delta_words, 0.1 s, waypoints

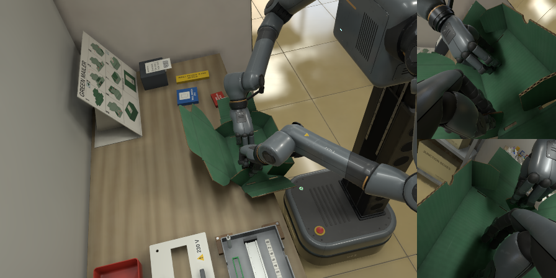R 28 956 787, 0 100 0, 7 0 -100, 46, tips 17 16 124, 26 79 125, 6 79 124, -13 41 67. L 29 916 629, -24 96 -16, 37 -6 -93, 0, tips 16 -39 123, 24 -52 125, 6 -52 124, -13 -42 57. Base. Camera 1776, -9 76 64, 99 12 0

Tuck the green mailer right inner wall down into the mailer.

R left 10 up 30 tipnear 2 close 2t501502499i500500500m500500500r500500500 L right 8 down 12 away 8 tipaway 1 ccw 6 tipleft 1t506465481i498522490m500514492r500500499 B500500500
